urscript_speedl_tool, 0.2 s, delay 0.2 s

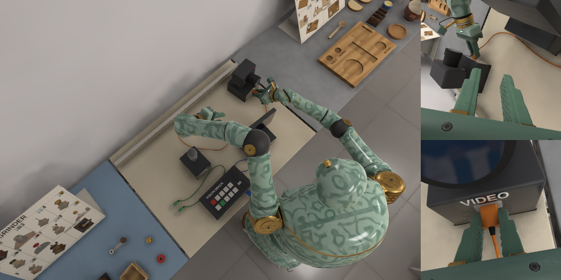R 203 1240 714, -58 65 48, 64 1 77, 20. L 5 1017 463, 66 62 42, -34 75 -57, 26. Base. Camera 2129, -4 94 34, 100 4 0

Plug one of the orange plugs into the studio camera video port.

speedl(in_tool([0.008, 0.001, -0.006, -0.01, 0.01, 0.00]), a=5) # right
rq_move(185) # right
speedl(in_tool([0.000, 0.000, 0.000, 0.00, 0.00, 0.00]), a=5) # left
rq_move(195) # left
set_base([-0.001, 0.000, 0.00])
